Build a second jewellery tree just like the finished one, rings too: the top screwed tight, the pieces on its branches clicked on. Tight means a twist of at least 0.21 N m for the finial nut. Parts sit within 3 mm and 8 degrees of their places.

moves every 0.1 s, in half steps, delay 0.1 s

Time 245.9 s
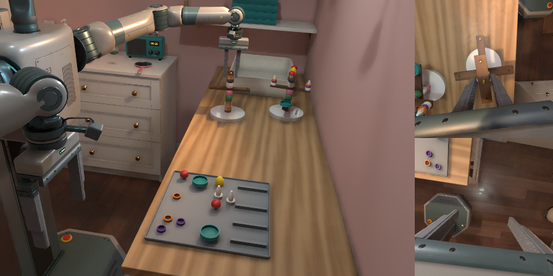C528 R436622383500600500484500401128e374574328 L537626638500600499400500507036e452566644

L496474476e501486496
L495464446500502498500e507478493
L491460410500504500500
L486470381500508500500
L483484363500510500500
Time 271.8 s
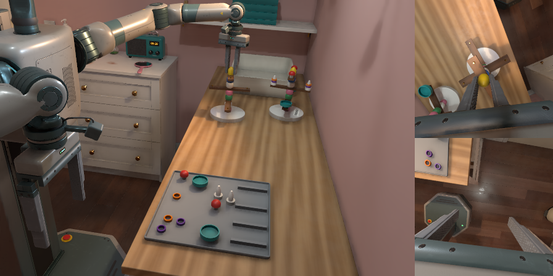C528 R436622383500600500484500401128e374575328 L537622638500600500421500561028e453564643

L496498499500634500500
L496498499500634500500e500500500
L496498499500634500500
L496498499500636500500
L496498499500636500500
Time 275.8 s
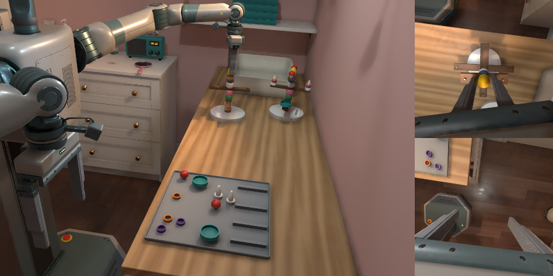C528 R436622383500600500484500401128e374575328 L537622637500600500470500596039e453564643

L498498500502366500500
L498498500500366500500
L498498498500366500500e502494498
L498498498500370500500
L498498498500396500500
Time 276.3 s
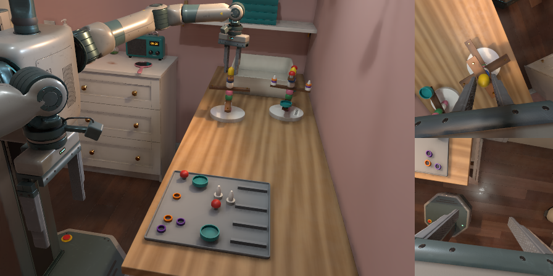C528 R436622383500600500484500401128e374574328 L537622638500600500404500529039e452564643

L498498498500430500500
L498498500500464500500
hold
hold
hold
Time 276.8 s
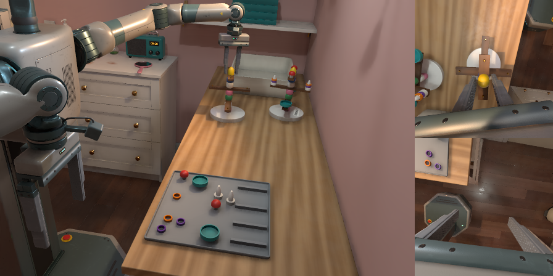C528 R436622383500600500484500401128e374574328 L537622638500600500401500488039e452564643

hold
hold
L498496498500500500471
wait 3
L496496499500502500500
L496496499500512500500
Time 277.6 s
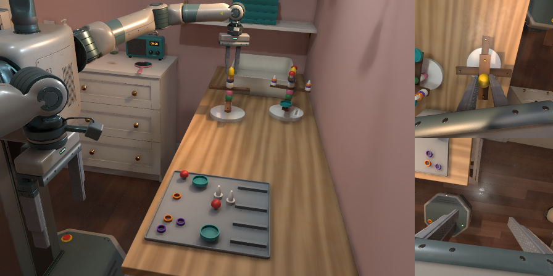C528 R436622383500600500484500401128e374574328 L537622637500600500401500488028e453564643

L496496499500528500500
L496496499500564500500
L496496499500598500500
L498496498500624498500
L498496498500632498500e502500500
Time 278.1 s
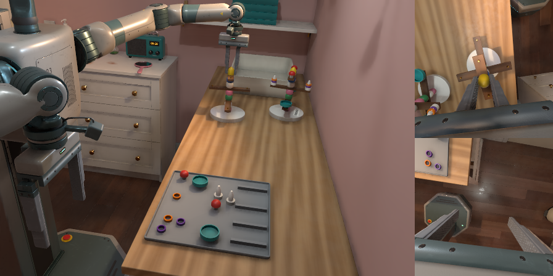C528 R436622383500600500484500401128e374574328 L537622637500600500407500536028e453565643

L498496498500634500500
L498498498500634500500
L498498498500634500500
L498498498500636500500e500500498
L498498498500636500500
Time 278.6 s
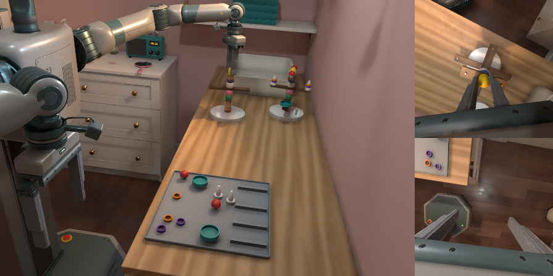C528 R436622383500600500484500401128e374574328 L537622638500600500478500598028e453565643

L498498498500636500500
L498498498500634500500
L498498498500634500500e504498497
L498498498500634500500
L498498498500636500500
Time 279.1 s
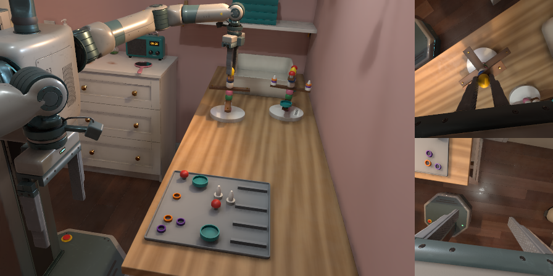C528 R436622383500600500484500401128e374574328 L537622638500600500562500579028e452565644

L498498498500636500500
L498498498500636500500
L498498498500636500500e504498497
L497498496500634500500
L495498497500634500500
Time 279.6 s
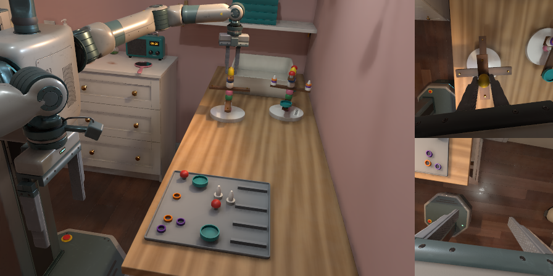C528 R436622383500600500484500401128e374574328 L537622638500600500598500482028e452565644

L495498497500634500500
L495498497500636500500
L495498497500630500500
L496498499500604500500e506496497
L496498499500570500514
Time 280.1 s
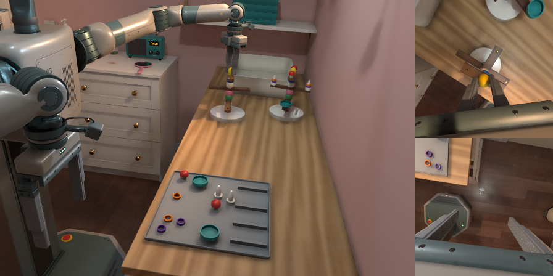C528 R436622383500600500484500401128e374574328 L537622638500600500550500413028e453566644

L496498499500536500511
hold
L498498498500504500500
L498498500500498500500
L498498498500488500500
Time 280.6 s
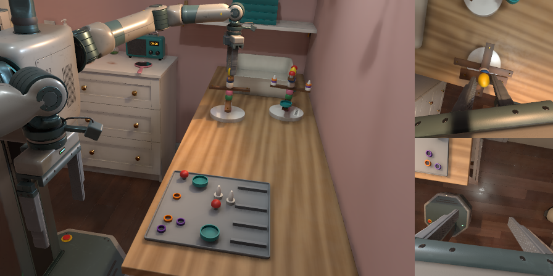C528 R436622383500600500484500401128e374574328 L537622637500600500528500404039e452565644

L498496500500472500500
L498496500500436500500
L498498500500402500500
L498498498500378500500
L498498498500368500500
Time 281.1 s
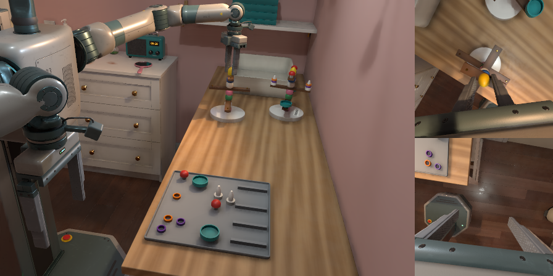C528 R436622383500600500484500401128e374574328 L537622638500600500570500429039e453566644

L498498498500366500500e504494497
L498498500500366500500
L498498500500366500500
L498498500500364500500
L498498498500364500500
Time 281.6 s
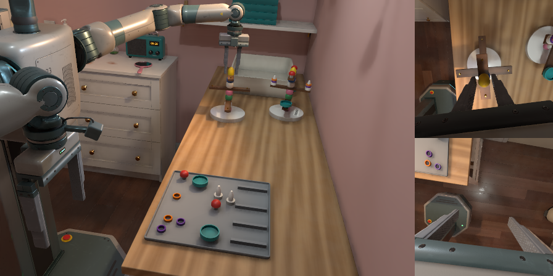C528 R436622383500600500484500401128e374574328 L537622638500600500598500519039e453565643

L498498498500364500500e502496498
L498496498500366500500
L498496500500366498500
L498498500500366500500
L498498500500366500500
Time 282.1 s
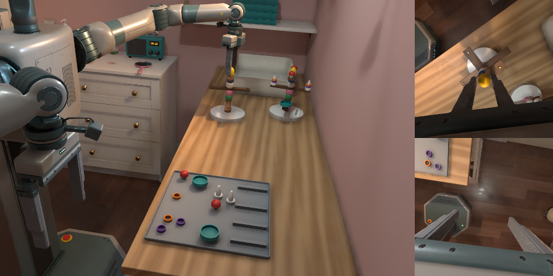C528 R436622383500600500484500401128e374574328 L537622637500600500538500592039e453565643

L498498500500366500500e502494498
L498498498502364500500
L498498498502364500500
L498496498500364500500
L498498500500366500500
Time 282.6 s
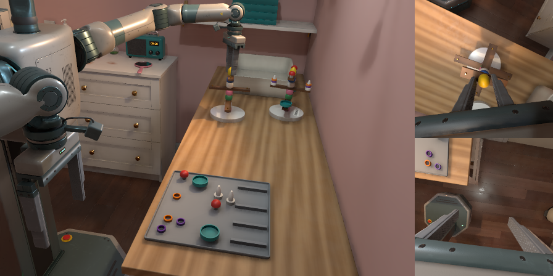C528 R436622383500600500484500401128e374574328 L537622637500600500452500588039e453564643

L498498500500366500500e500498498
L498498500500366500500
L498496498500370500500
L498498498500398500500
L498498498500430500500
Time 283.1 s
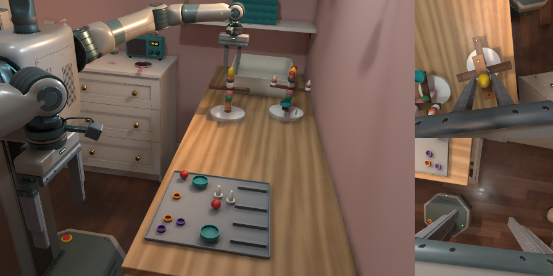C528 R436622383500600500484500401128e374574328 L537622637500600500401500511039e452564643

L498498500500464500500
hold
hold
hold
hold
L498498498502500500471
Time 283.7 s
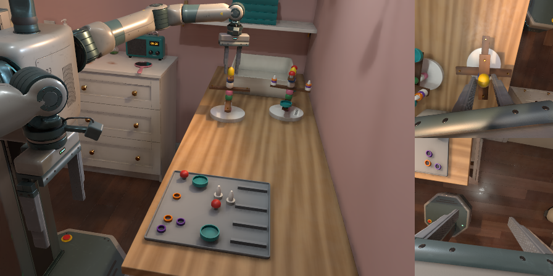C528 R436622383500600500484500401128e374574328 L537622638500600500401500488039e453565643

hold
hold
hold
L496498499500502500500
L496498499500512500500
L496498499500528500500
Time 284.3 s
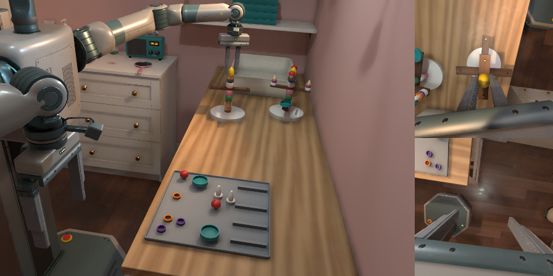C528 R436622383500600500484500401128e374574328 L537622638500600500401500489028e452565643

L496498499500564500500e502494498
L496498499500598500500
L498498498500624500500
L498498498500632500500
L498498498500636500500
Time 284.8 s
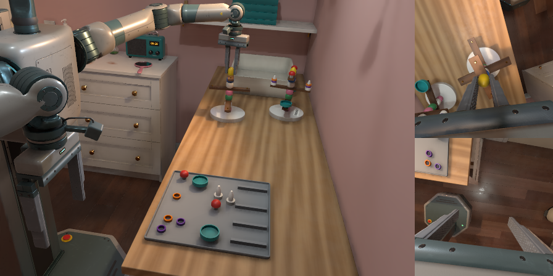C528 R436622383500600500484500401128e374574328 L537622638500600500415500553028e452564643

L498498498500636500500
L498498498500636500500e504498497
L498498498500634500500
L498498498500634500500
L498498498500634500500
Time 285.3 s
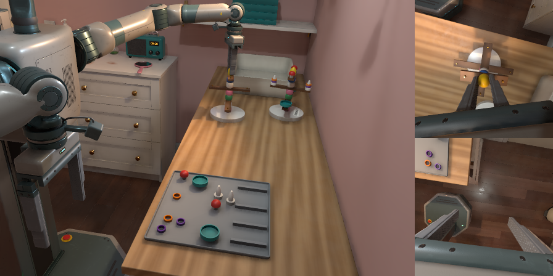C528 R436622383500600500484500401128e374574328 L537622638500600500498500600028e452565644

L498498498500636500500
L498498498500636500500e506498497
L498498498500636500500
L498498498500634500500
L498498498500634500500
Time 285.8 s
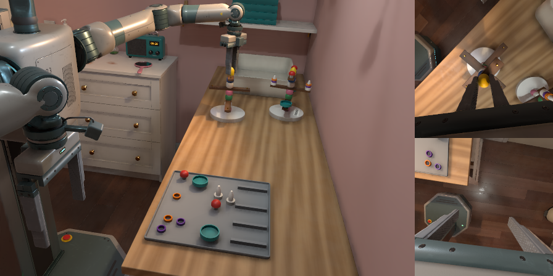C528 R436622383500600500484500401128e374574328 L537622638500600500582500557028e453565643

L498498498500634500500
L498498498500636500500e502500498
L498498498500636500500
L496498499500636500500
L496498499500634500500
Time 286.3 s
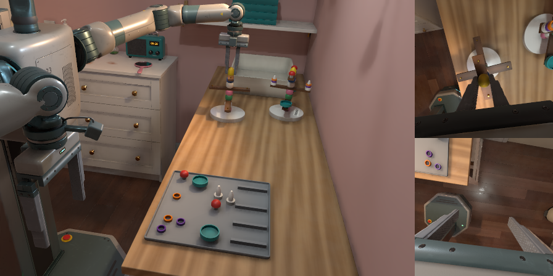C528 R436622383500600500484500401128e374574328 L537622638500600500596500472028e453565643

L496498499500634500500e502498498
L496498499500630500500
L496498499500604500500
L496498499500570500500
L496498499500536500500
